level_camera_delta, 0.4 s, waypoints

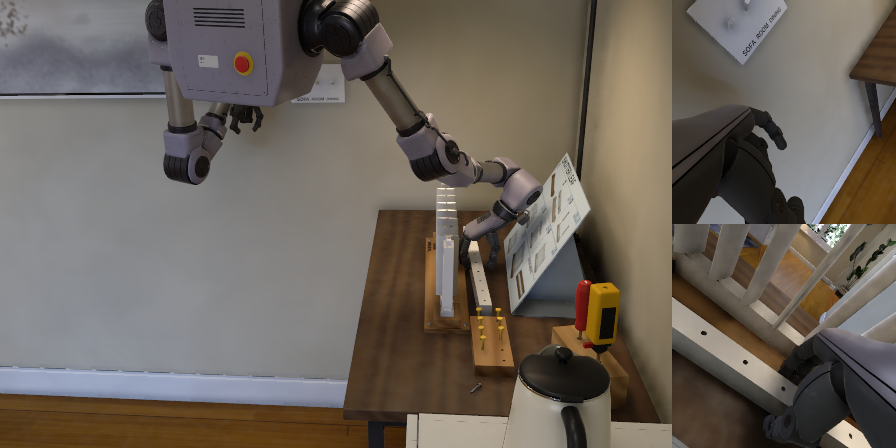R 335 823 1738, 0 100 0, -100 0 7, 39, tips 15 20 124, 23 74 126, 5 74 125, -13 75 122, -34 75 110. L -275 545 2072, -10 99 -8, -47 -12 -87, 35, tips 16 -12 114, 24 -81 115, 5 -43 74, -11 -40 66, -27 -38 59. Base. Camera 853, -1 37 93, 100 3 0

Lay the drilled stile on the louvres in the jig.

R500500500500500500489t500508500i500499500m500492500r501490500l502493500 L500500500t500500500i500499500m500500500r500500500l500500500 B500500500
